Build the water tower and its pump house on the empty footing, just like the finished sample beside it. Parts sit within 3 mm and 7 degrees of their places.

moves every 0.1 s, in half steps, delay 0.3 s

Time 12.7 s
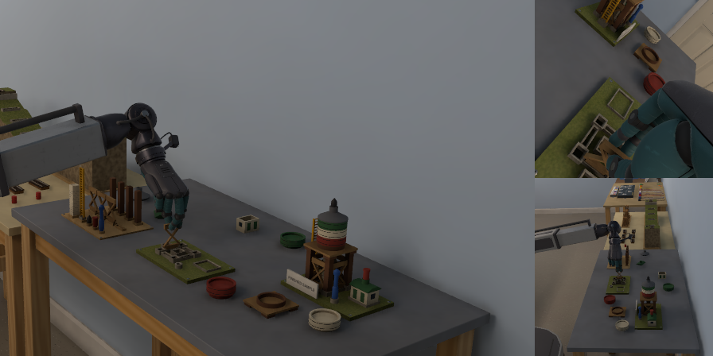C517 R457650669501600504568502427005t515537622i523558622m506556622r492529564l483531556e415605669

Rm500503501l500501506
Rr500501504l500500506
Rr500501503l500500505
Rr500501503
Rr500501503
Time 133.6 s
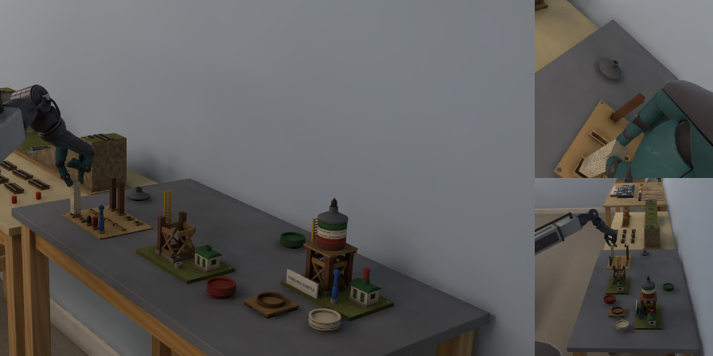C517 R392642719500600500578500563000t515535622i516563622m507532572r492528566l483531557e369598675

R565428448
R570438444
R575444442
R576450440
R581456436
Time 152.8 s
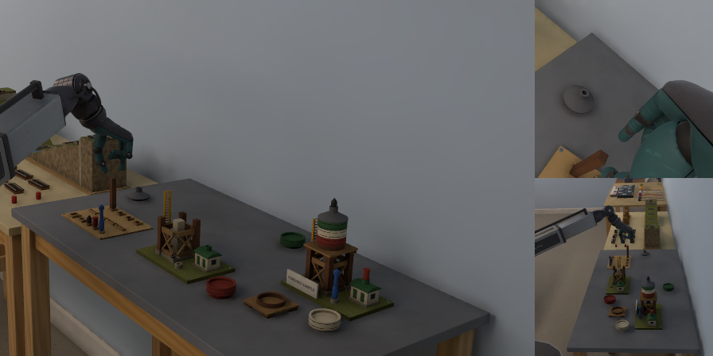C517 R412641734501600501578499563014t515524622i515571623m506536587r491531578l482532570e385598690

Rt500503500i500497500
R503508499499498502500t500506500i500494500
R503516499t500506500i500494500
R503520499t500505500i500494500
R501518498t500505500i501495500
R501516498t500505500i501495499
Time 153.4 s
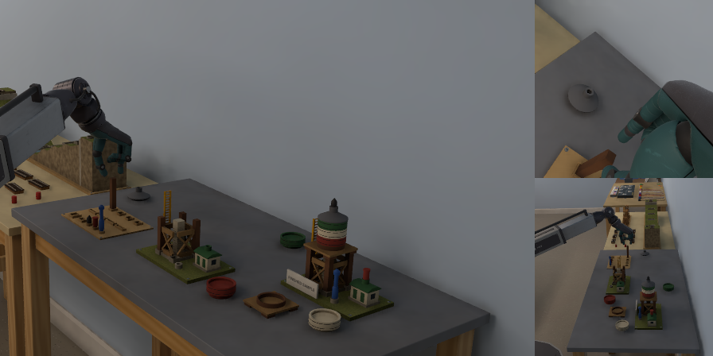C517 R412643734500600501577499563008t515528622i515567623m506536587r491531578l482532570e386600690

R503510499t500505500i501495499
R503504499t500505500
Rt500504498m500500499
Rt501509496i501492498m500499496r500499496l501499498
Rt502513494i502486496m500498496l502499496
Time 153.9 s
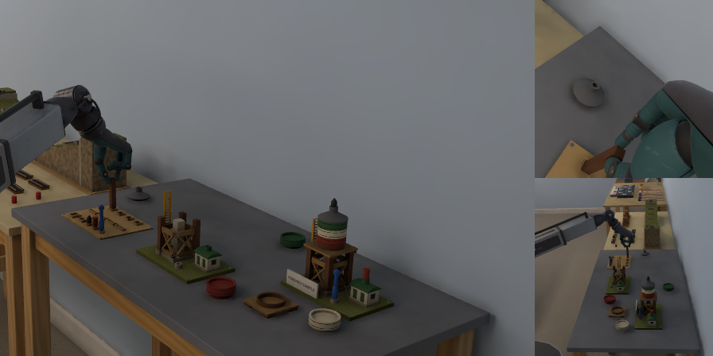C517 R412647734500600501577499563000t515535623i516560622m506536587r491531578l482532570e385602690

Rm500498496r500499496
R503500499t501513495i502486496m500498496r500499496l502500496
Rm500498496r500499496l501499496
Rm500499496r500499496l501499496
Rt502514495i502489497m500499496r500499496l501499496
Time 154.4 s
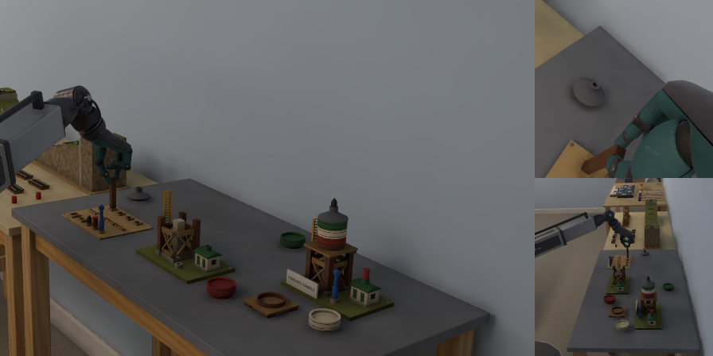C517 R412647734500600501577499563000t515536621i516558622m506534583r492530575l483531566e385603690

Rt502513495i502490497m500499496r500499496
R503498499t501511496i501492498m500499496r500499496l500500498
R503484499t501510497i501493498m500499496r500499496l500501498
R503464499m500500497r500500496
R506434492m500500497l500501499
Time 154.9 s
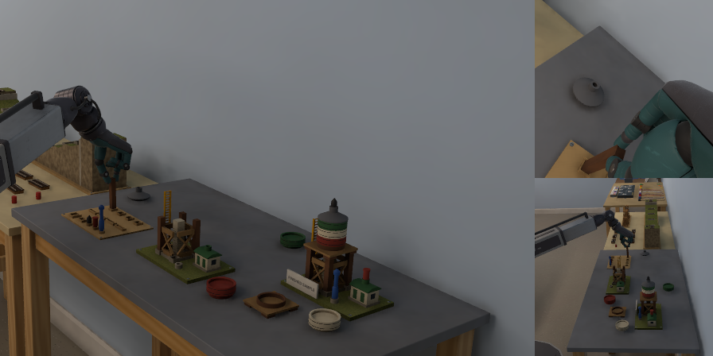C517 R412647734500600501577499563000t515536622i517557621m507532577r492529569l484530560e385603690

R512410481i501494498r500500497
R522402466t502509497m500501498r500500497
R530406450t502509497i501492498m500501498
R538418436t502513495i501487496r500501498
R545428426t502514495i502486496
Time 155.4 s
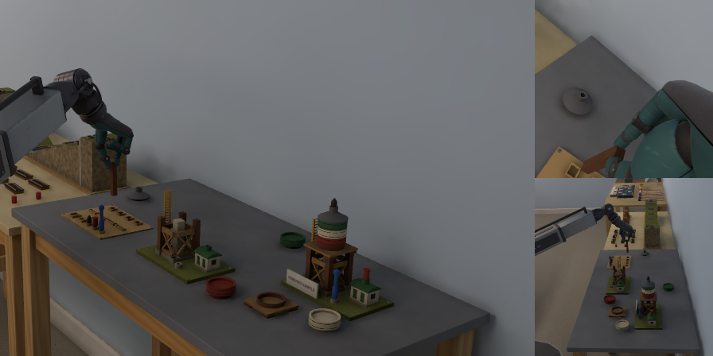C517 R414631731500600501578499563000t515536622i517559622m507532572r492528565l483531557e388587687

R550440418t502516494i502485495
R551452414
R554462409t502514495i502488496
R556470405t502513495l501500500
R557478403t502515495i502486496
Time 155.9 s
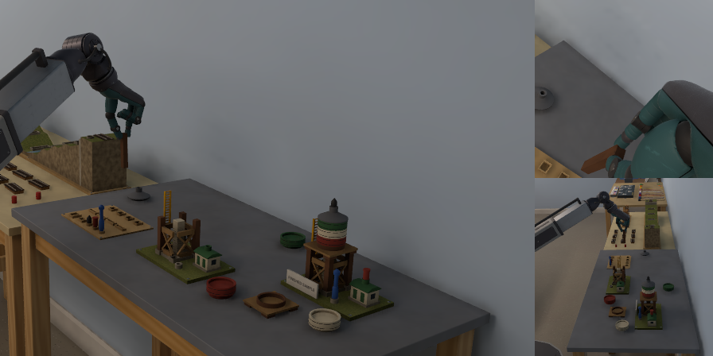C517 R425611713500600501577499563000t515536622i516558621m507533570r492529564l483531557e397572669

R557486403t502515494
R559496404
R560504403t502514494i502487496
R557512403t502512496i501491498
R556522405t502510496i501494498
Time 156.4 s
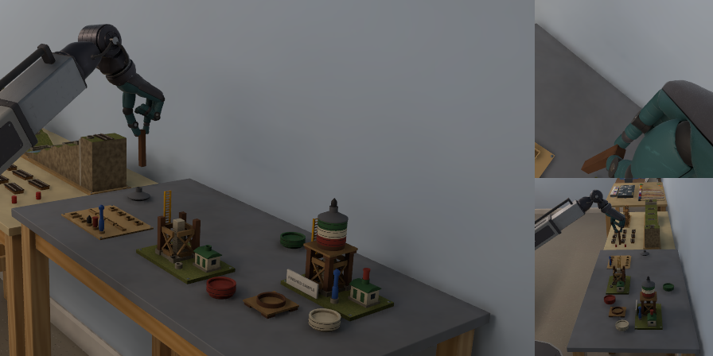C517 R439605687500600501577499563000t515536622i516558621m507533570r493529564l483531556e408569646

R554536409t502509497i501495499m500500501l500500502
R551550416t502508498i501496499m500500502r499501500l501500503
R544566428i501495499m500500503r499501501
R534584443t502510497i501493498
R521598464m500500501r500500499
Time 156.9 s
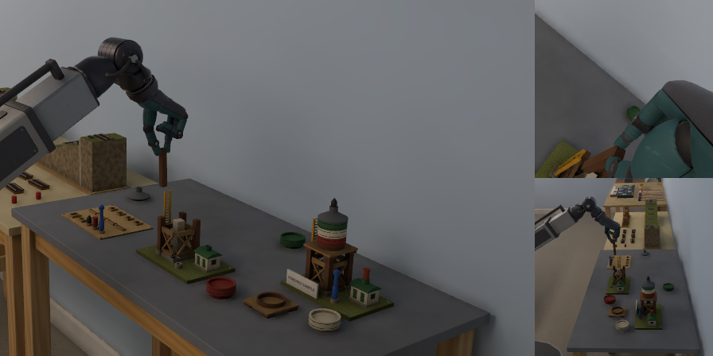C517 R454611662500600501577499563000t515535622i517558621m507533570r492529564l483531557e419576625

R510600485t501509497l500500501
R504584497t501512496i501489497m500500499
R502562501t502515494i502486496r499500498l501500500
R502532501i502485495m500500498l501500499
R502510501i502487496r500500498
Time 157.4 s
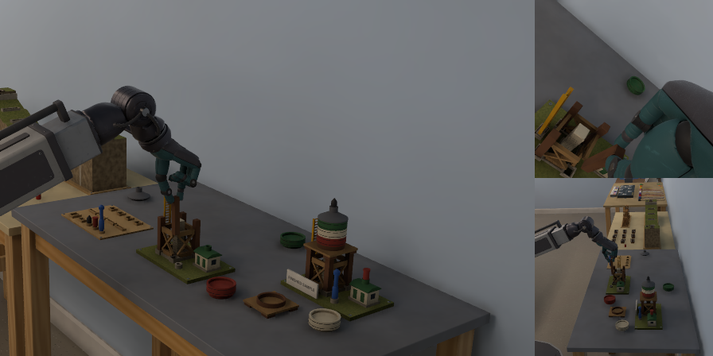C517 R460635651500600500577500563000t515536622i517559622m507533573r492529566l483531558e421596617

Rt502512496i502490497
R500500500t502511496m500500499r500500498
R502500501499500502500
R503502508498502504500t502514495i502487496
R502504513496506507500t502516494i502485495
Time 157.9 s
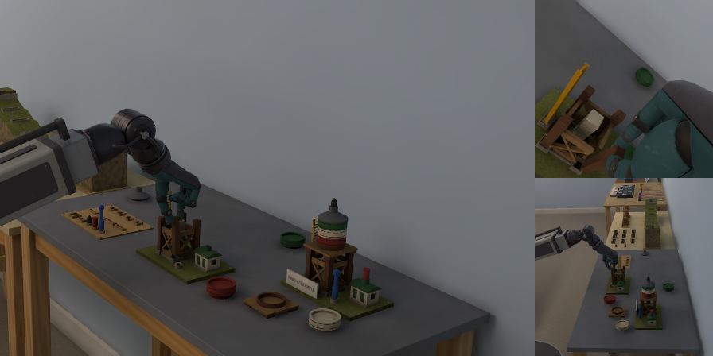C517 R460641651500600500578500563000t515537622i517559622m507533571r492529564l483531557e421599617

R502506513496506507500
R503506508i502484495
R503508504499502502500
R502510501
R502512501t502514495i501489497
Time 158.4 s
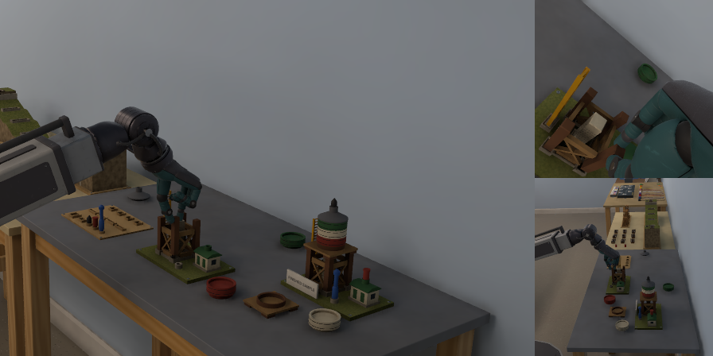C517 R460642653496600498579504561000t515537622i517558622m507533570r492529564l483531557e423599620

R502514501t502511496i500493498
R502514501t502509497i500495499m500500501r499500499
R502512501t502507497i500496499m500500503r499500501l501500503
R502508501t502506498i501497499m500500505r499500503l501500505
Ri500497499m500501506r500500504l501500506
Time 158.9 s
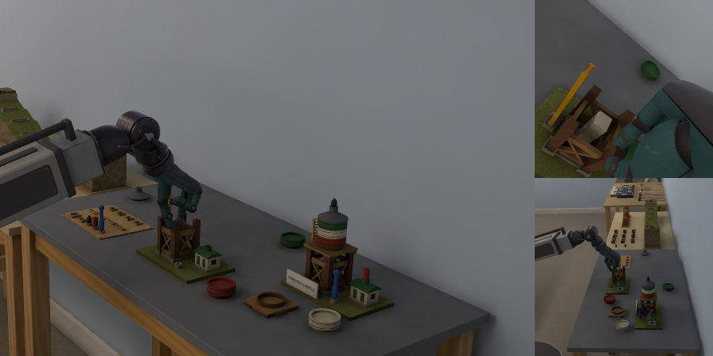C517 R460645654496600498580505560000t515536623i516558621m507533570r492529564l483531557e423602621

Rt502509497i501494498
Rt501511496i501491497m500501500r500500499l501500501
Rt501509497i501493498m500500498l500500499
Rt500503499i500498499m500500499r500500499
R503500499t500499500i500501500
